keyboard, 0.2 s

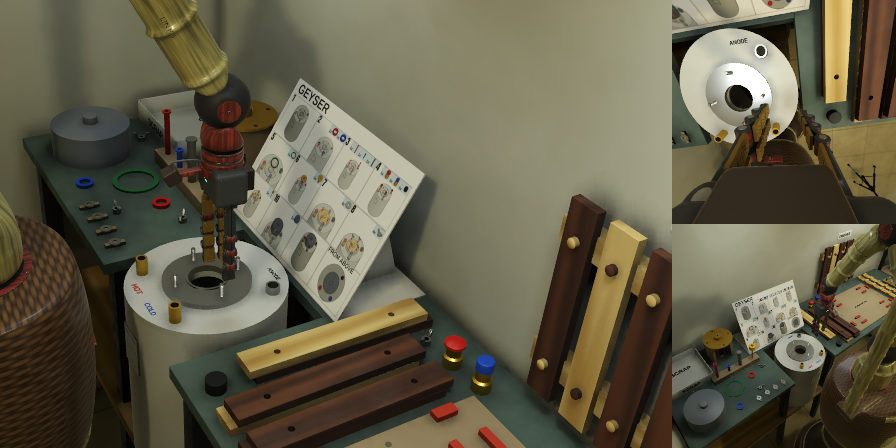R -124 842 1201, 0 100 -1, 43 -1 -90, 47. Base. Camera 986, 4 54 84, 100 -7 0

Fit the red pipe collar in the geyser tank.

> a19 f7 w44
